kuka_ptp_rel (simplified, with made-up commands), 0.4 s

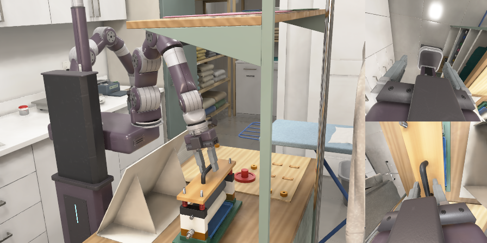R joints 121 13 28 104 18 20 40, -128 -552 207, -4 -28 -96, -6 96 -27, 34. L joints -8 22 27 96 0 36 8, 443 134 178, 0 0 -100, 0 -100 0, 94. Torso joints 772. Base. Camera -1117 -1024 693, 83 47 -28, 48 -88 -5

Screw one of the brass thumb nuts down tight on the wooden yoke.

R: PTP_REL {A1 -0.30, A2 -2.00, A3 -1.92, A4 0.77, A5 -2.53, A6 2.79, A7 2.15}
